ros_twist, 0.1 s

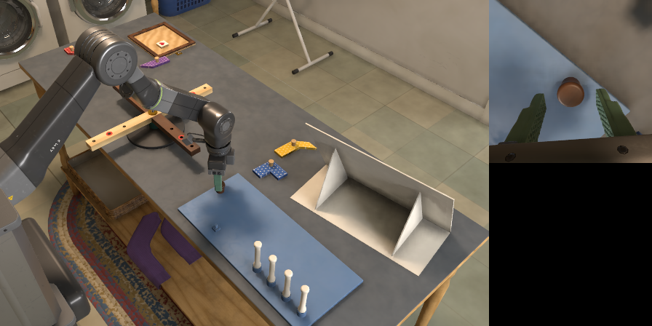R 40 -625 58, 0 0 -100, 71 -71 0, 54. Camera -813 -11 1128, 56 -46 -69, -64 -77 0

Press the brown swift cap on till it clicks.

twist: {linear: {x: -0.001, y: -0.003, z: -0.102}, angular: {x: 0.00, y: 0.00, z: 0.00}}
gripper: {position: 0.054}
